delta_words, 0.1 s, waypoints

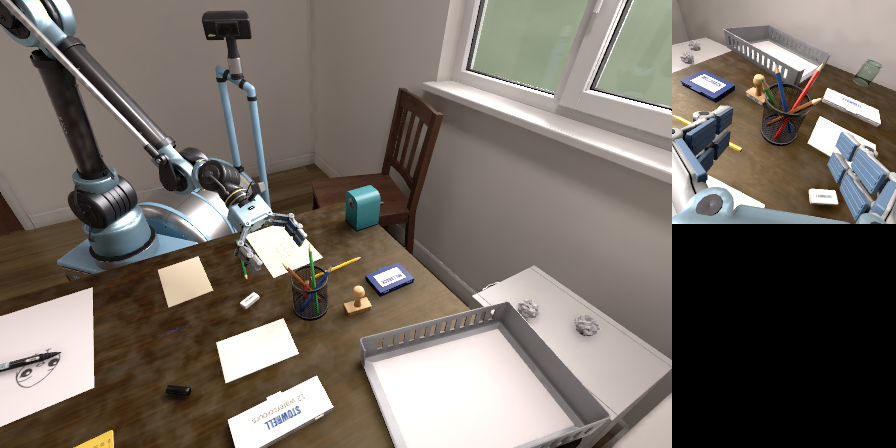R -121 538 610, 65 46 -60, -68 0 -73, 120. Camera 647, 0 59 81, 100 -1 0

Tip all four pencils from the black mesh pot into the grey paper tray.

R right 4 down 6 near 5 tipaway 0
